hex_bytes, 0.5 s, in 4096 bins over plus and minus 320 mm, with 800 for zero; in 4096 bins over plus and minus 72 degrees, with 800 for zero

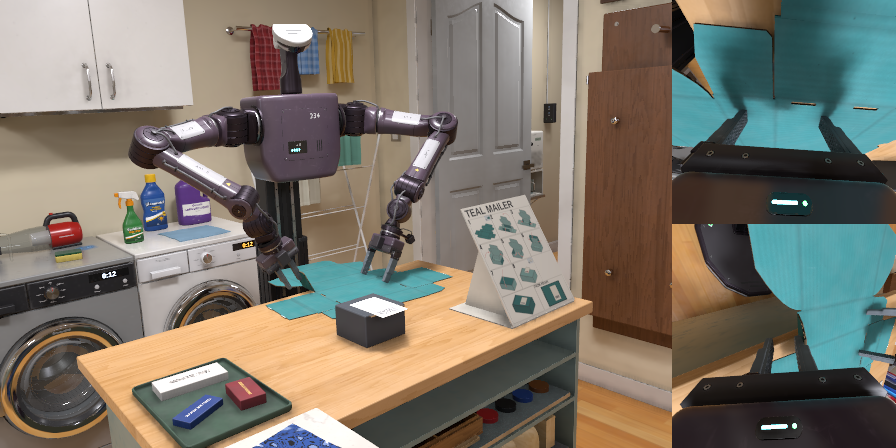R -151 478 1587, 38 88 28, 75 -47 46, 30. L 92 498 1671, -41 88 -25, 52 0 -85, 104. Base. Camera 1366, -1 20 98, 100 5 0

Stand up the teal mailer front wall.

7C393F8FAA8F8147FEBA18068068018008008000DF7FF7FF801
